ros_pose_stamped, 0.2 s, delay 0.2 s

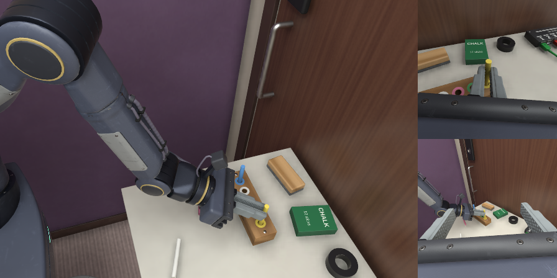R 382 -319 1144, 66 74 -15, 75 -67 1, 110. L 578 -31 880, 83 -37 -42, -41 -91 0, 8. Camera 318 -329 1490, 28 62 -74, 94 -34 7
right_pose: {position: {x: 0.3824, y: -0.3186, z: 1.1440}, orientation: {x: -0.690, y: -0.311, z: -0.597, w: 0.265}}
right_gripper: {position: 0.1100}
left_pose: {position: {x: 0.5782, y: -0.0309, z: 0.8802}, orientation: {x: 0.824, y: -0.179, z: 0.525, w: 0.113}}
left_gripper: {position: 0.0083}

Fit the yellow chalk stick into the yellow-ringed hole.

right_pose: {position: {x: 0.3826, y: -0.3185, z: 1.1440}, orientation: {x: -0.690, y: -0.312, z: -0.598, w: 0.264}}
left_pose: {position: {x: 0.5785, y: -0.0310, z: 0.8700}, orientation: {x: 0.824, y: -0.179, z: 0.525, w: 0.113}}
left_gripper: {position: 0.0058}
